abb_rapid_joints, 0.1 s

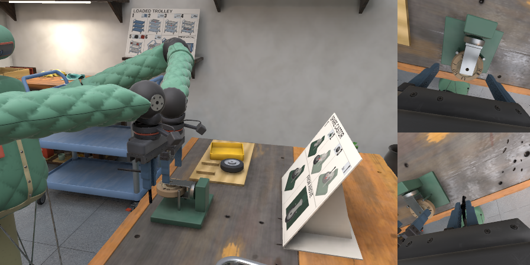R joints 112 27 -98 102 -72 88 -113, 729 9 174, 1 0 -100, 10 -99 0, 12. L joints 126 45 -119 116 -69 78 78, 679 187 126, -1 1 -100, 27 -96 -1, 110. Torso joints 444. Camera 1207 -605 557, -46 83 -31, 87 49 1
T_ROB_R: MoveAbsJ [111.8,27.3,-98.1,101.6,-71.6,88.1,-113.2], vmax, fine, tool0;
T_ROB_R: g_MoveTo 11.6;
T_ROB_L: MoveAbsJ [125.6,45.0,-119.2,116.0,-69.1,78.0,78.1], vmax, fine, tool0;
T_ROB_L: g_MoveTo 110.0;
Set_torso [443.5];

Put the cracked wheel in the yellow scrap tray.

T_ROB_R: MoveAbsJ [111.8,27.3,-98.1,101.6,-71.5,88.1,-113.2], vmax, fine, tool0;
T_ROB_R: g_MoveTo 0.0;
T_ROB_L: MoveAbsJ [125.4,44.2,-119.0,115.7,-69.0,77.5,78.5], vmax, fine, tool0;
